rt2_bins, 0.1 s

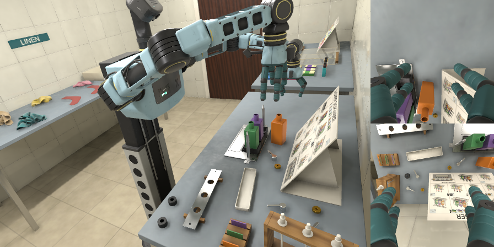R 543 -31 403, 0 0 -100, 0 100 0, 112, tips 19 -66 131, 19 66 131, -19 66 131, -19 -66 131. L 534 448 194, 1 0 -100, 100 -5 1, 67, tips 19 42 131, 19 -42 131, -19 -41 131, -19 42 131. Base. Camera 683 -747 686, -50 73 -46, 86 49 -17

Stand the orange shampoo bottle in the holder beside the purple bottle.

0 128 128 128 128 128 128 0 128 128 128 128 128 128 128 128 128 128 128 128 124 109 126 129 128 123 102 128 128 128 128 128 128 128 128 128 128 128 128 128 128 128
